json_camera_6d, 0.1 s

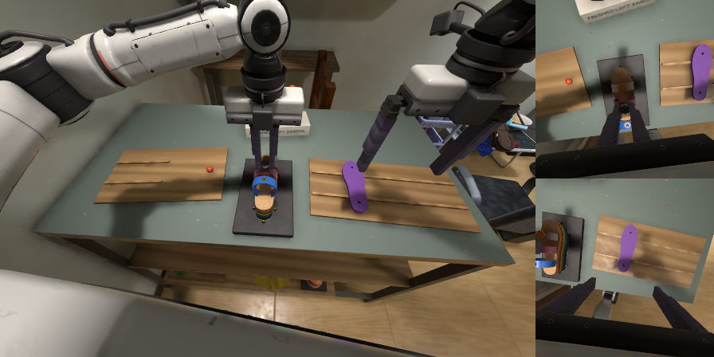R 248 -25 364, 0 62 79, 100 4 -3, 128. L -6 -38 448, 0 62 78, 100 4 -3, 20. Base. Head 10 52. Camera 466, 0 -62 -78
{"right": {"position": [0.248, -0.025, 0.364], "rotation": [0.055, -0.784, 0.618, 0.998, 0.045, -0.032], "gripper": 0.128}, "left": {"position": [-0.006, -0.038, 0.448], "rotation": [0.053, -0.780, 0.624, 0.999, 0.040, -0.033], "gripper": 0.020}, "base": [0.000, 0.000, 0.000], "head": [0.175, 0.899]}

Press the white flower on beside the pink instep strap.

{"right": {"position": [0.249, -0.025, 0.364], "rotation": [0.055, -0.784, 0.618, 0.998, 0.045, -0.032], "gripper": 0.128}, "left": {"position": [-0.005, -0.035, 0.453], "rotation": [0.068, -0.783, 0.618, 0.998, 0.053, -0.043], "gripper": 0.000}, "base": [0.000, 0.000, 0.000], "head": [0.174, 0.899]}
